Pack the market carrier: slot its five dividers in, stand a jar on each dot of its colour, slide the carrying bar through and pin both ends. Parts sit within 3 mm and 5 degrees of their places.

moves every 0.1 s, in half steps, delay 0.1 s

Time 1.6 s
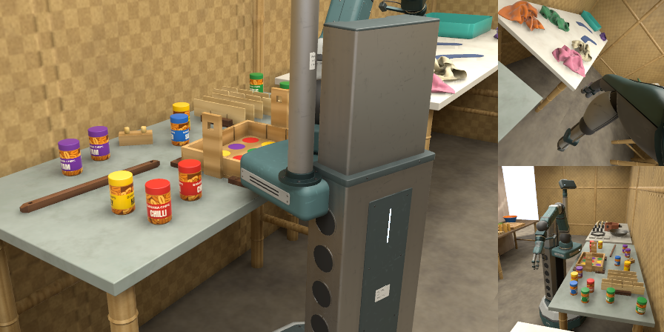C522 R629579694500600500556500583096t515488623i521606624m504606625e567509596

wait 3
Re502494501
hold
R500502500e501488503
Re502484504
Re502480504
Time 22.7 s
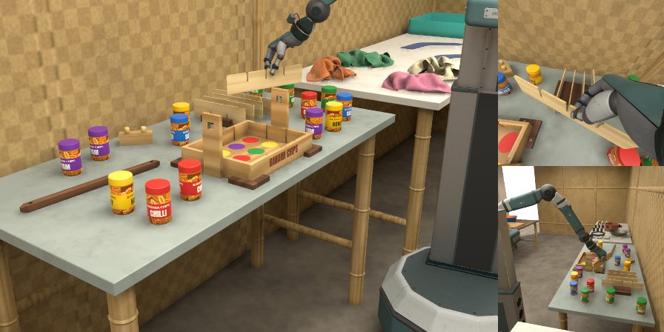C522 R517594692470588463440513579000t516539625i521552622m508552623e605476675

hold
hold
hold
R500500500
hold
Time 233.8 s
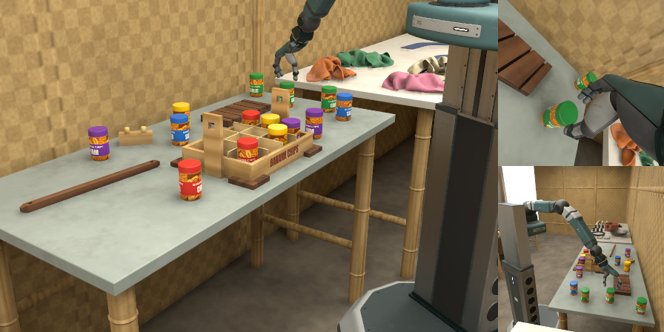C522 R533611752513598512431500572061t515509624i521585625m504585625e583499671

R500532500
R500538500
R500532500
R501520498
hold
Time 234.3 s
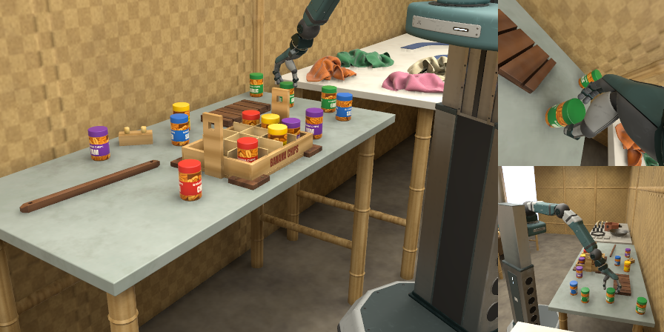C522 R533618752513598512431500572061t515509624i521585625m504585625e582506672

hold
hold
Rt500506500i500495500m500495500
hold
Ri500495500m500495500
Rt500504500i500495500m500495500
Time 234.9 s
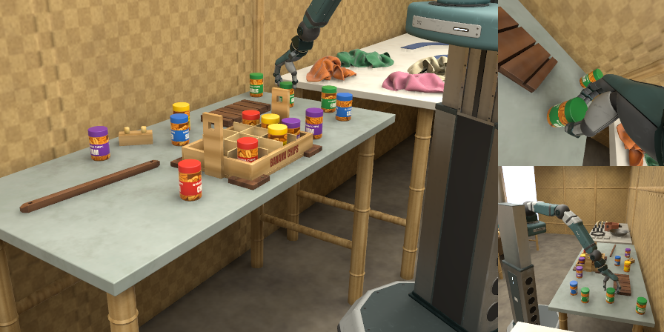C522 R533619751513598512430500572051t515514624i521580625m504580625e582506672

Rt500502500i500498500m500499500
Rt501508499i500495499m500498499
Rt501515498i500492499m500497499
Rt501515498i500491499m500496499
R500486500t501516498i499489499m500494500
R499462497m500494499
R491440485500498500500
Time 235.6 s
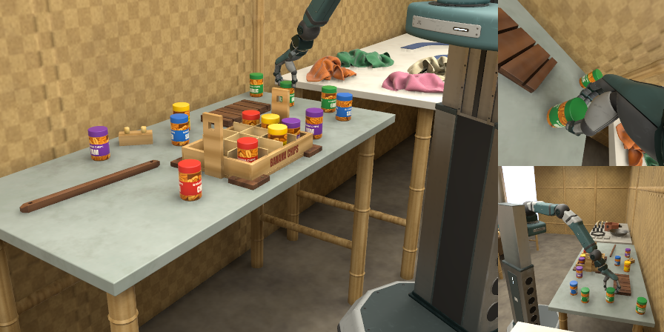C522 R533615751513598512430500572047t515516624i521578626m504578625e582502671

R484428461500494500500t501515498
R473436436500490500500t501513498i500491499m500496499
R465458413498488499500t501512498i500492499
R460476400498486499500t500511499
R458482395500484500500i500493499m500497500
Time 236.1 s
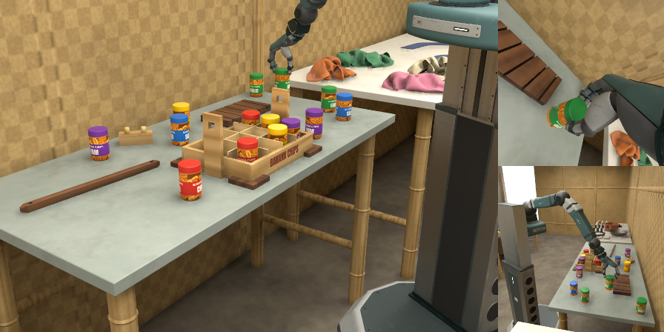C522 R525602734511598513424500565047t515516624i521578626m504577625e578482664

R460484394500482500500
R461484392498482499500
R464484391498482499500t501510498
R466484392498482499500i499494499
R468484391498482499500t501509499
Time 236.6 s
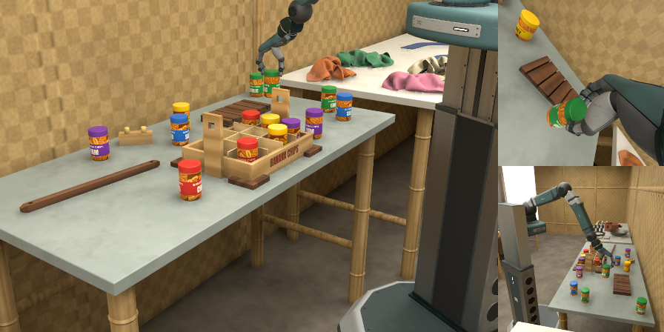C522 R516597705509598515414500552047t515516624i522578625m504578626e571470653

R471482390498482499500t501510499i499493499
R474482389500482500500t501512499i500492499m501496499
R474484387500480500500t501513498
R477484386498480499500
R479484387498480499500i499492499m500496499
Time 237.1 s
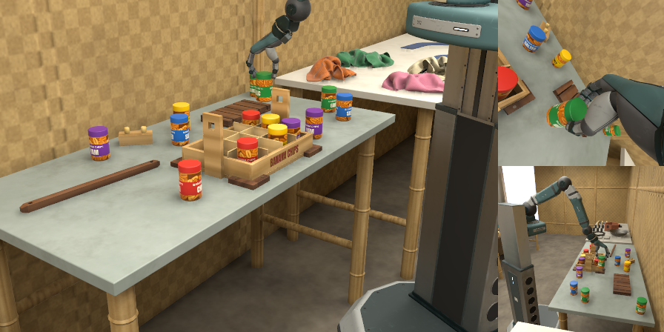C522 R509593676506598517407500536047t515516624i522578625m505578625e566461639

R481482387500478500500t501512499
R483484386500478500500
R488484386498478499500
R488484384498478499500
R491486383500476500500t501511498i500493499
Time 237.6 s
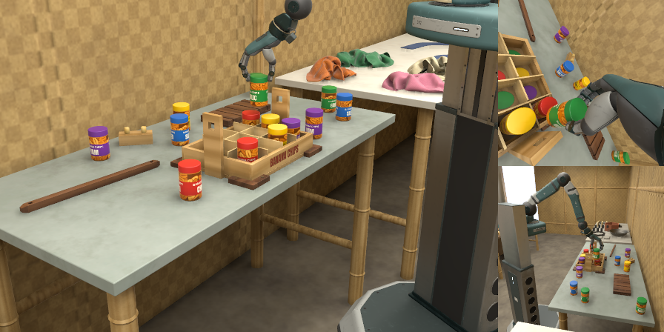C522 R506589647503598518401500516047t515516625i521578625m504578625e564455624

R495490385500476500500
R495506400498480499500
R495534424498484499500
R497552451500490500500
R498552475t500513498i499492499
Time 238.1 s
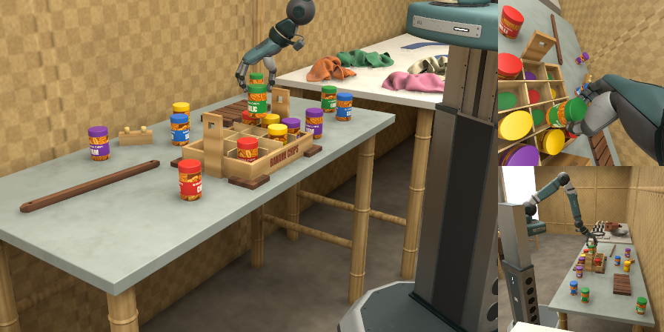C522 R505594625500598518400500499047t515516624i521578625m504578625e559457614

R499538491
R502518496500500500500
hold
hold
hold
hold
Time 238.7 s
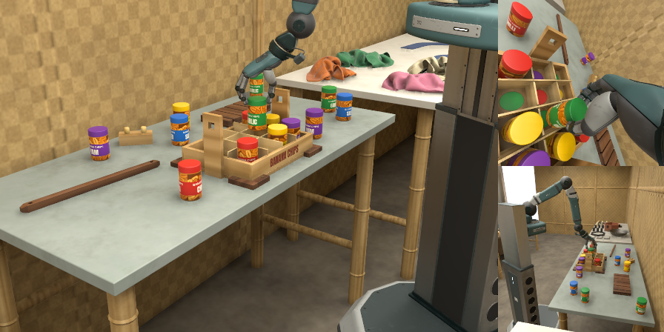C522 R505599624500598518400500499047t515516624i521578625m504578625e556461614

R500518500
R498538499
R498552499502498501500
R500554500
R502548501
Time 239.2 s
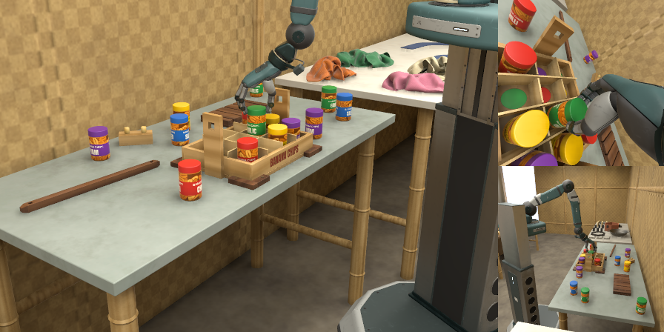C522 R505609624500598518400500498047t515516624i521578625m504578625e551470615

R500540500
R500530500
R500522500
R501512498
hold
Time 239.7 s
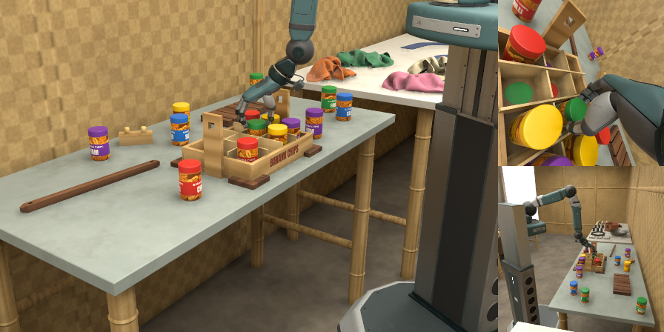C522 R505616624499598518400500498047t514516624i521578625m504578625e548477615

R500500500
hold
Rt501509499i500494499m500497499
Rt500503500i500498500m500499500
Rt500499500i500501500m500501500
Rt500497500i500503500m500503500
Rt500495500i500505500m500505500
Rt500494500i500506500m500506500
Rt501496500i500503500m500504500
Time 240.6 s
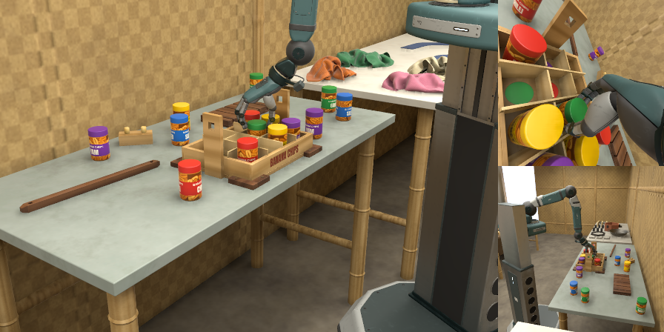C522 R505616624499598518400500498058t514511624i521583625m504583625e548477616

hold
R500496500
R500476500
R502450501
R510426507500502500500
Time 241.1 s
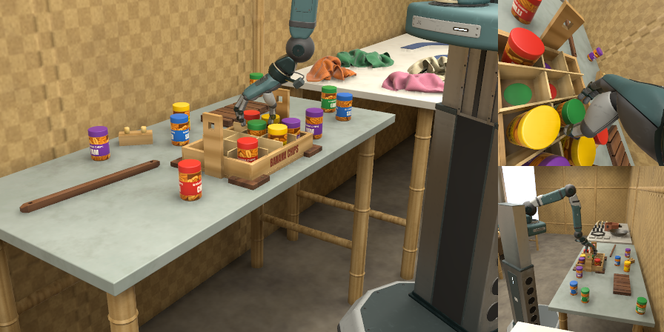C522 R504613624499598518400500498061t515509624i521584625m504585625e549475615

R519414517
R538420534504504500500
R557434550506506501500
R571450563507510499500
R579464569507512499500
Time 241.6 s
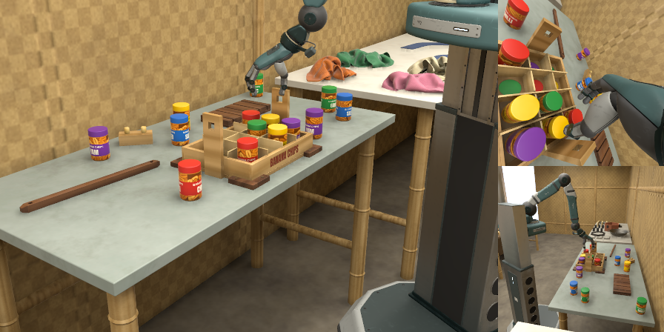C522 R516592634500597522400499503061t515509624i521584625m504585625e563454619

R584480573510514498500
R583494575510514498500
R583508577510516498500
R583520575510516498500
R577536570510516498500
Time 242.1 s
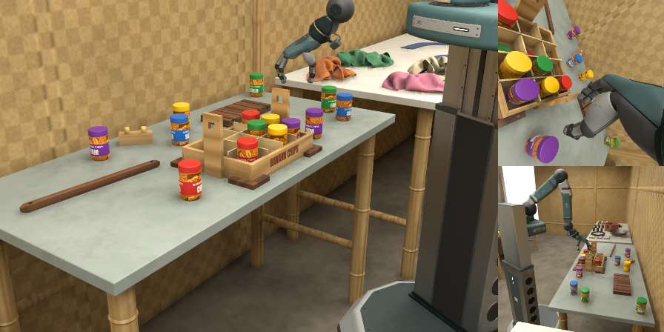C522 R538591652505595530401500516061t515509624i521584625m504585625e570452632

R567550561507516499500
R548564545505512498500
R530570526
R514562513503502499500
R507548505
